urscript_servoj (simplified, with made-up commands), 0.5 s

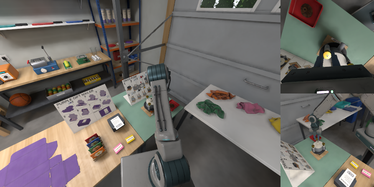R joints 0 47 -22 90 22 47 85, 611 -146 152, 0 0 -100, -90 45 0, 24. Torso joints 605. Base. Camera 5 135 822, 72 -13 -68, -18 -98 0
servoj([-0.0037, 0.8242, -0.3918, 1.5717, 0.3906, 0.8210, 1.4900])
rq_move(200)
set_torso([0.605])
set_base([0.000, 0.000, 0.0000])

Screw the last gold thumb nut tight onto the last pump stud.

servoj([-0.0028, 0.8226, -0.3899, 1.5715, 0.3876, 0.8219, 1.4837])
rq_move(158)
set_base([0.000, 0.000, 0.0002])
